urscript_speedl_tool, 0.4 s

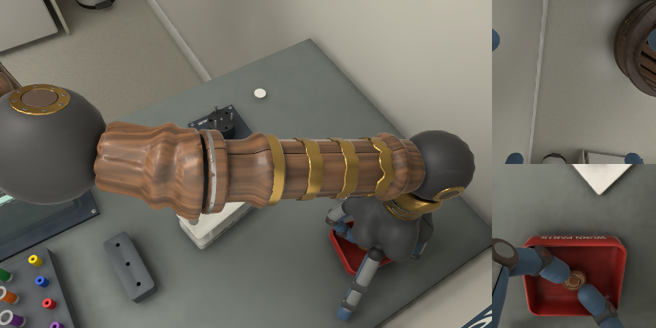R 228 669 226, 0 100 0, 91 0 -41, 20, tips 0 -20 163, 130 0 169, 1 19 163, -131 0 169. L -165 578 963, 0 100 0, -6 0 -100, 195, tips 0 110 179, 110 0 179, 0 -110 179, -110 0 179. Base. Camera 688, 2 86 50, 100 -2 0

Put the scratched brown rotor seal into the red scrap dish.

speedl(in_tool([-0.001, 0.002, 0.007, 0.00, 0.00, 0.00]), a=5) # right
rq_move(249) # right
set_thumb([0.000, 0.000, 0.000]) # right
set_index([0.000, 0.000, 0.000]) # right
set_middle([0.000, 0.000, 0.000]) # right
set_ring([0.000, 0.000, 0.000]) # right
speedl(in_tool([0.000, 0.000, 0.000, 0.00, 0.00, 0.00]), a=5) # left
rq_move(0) # left
set_thumb([0.000, 0.000, 0.000]) # left
set_index([0.000, 0.000, 0.000]) # left
set_middle([0.000, 0.000, 0.000]) # left
set_ring([0.000, 0.000, 0.000]) # left
set_base([0.000, 0.000, 0.000])
